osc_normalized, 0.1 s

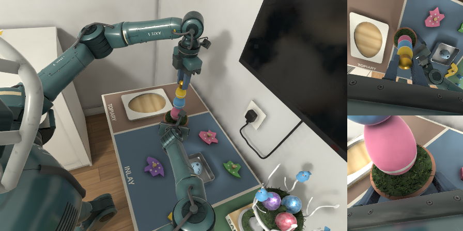R 550 225 29, 48 66 -57, 81 -58 0, 95. L 555 232 256, 0 0 -100, 1 -100 0, 26. Base. Camera 227 -232 689, 38 57 -73, 89 -45 11

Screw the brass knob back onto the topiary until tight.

[0.000, 0.000, 0.000, 0.000, 0.000, 0.000, -0.55, 0.000, 0.000, 0.000, 0.000, 0.000, 0.000, 0.32, 0.000, 0.000, 0.000]
